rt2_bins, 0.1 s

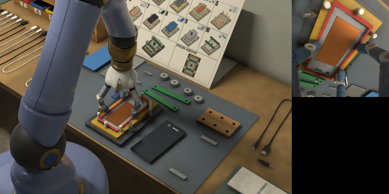R 412 92 45, 0 6 -100, -2 100 6, 74, tips 0 -50 147, 36 23 146, -36 23 146. Base. Camera -268 -530 865, 60 47 -65, 63 -78 2

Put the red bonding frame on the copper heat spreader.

0 128 128 128 128 128 128 148 128 128 128 128 128 128 128 128 128 128 128 128
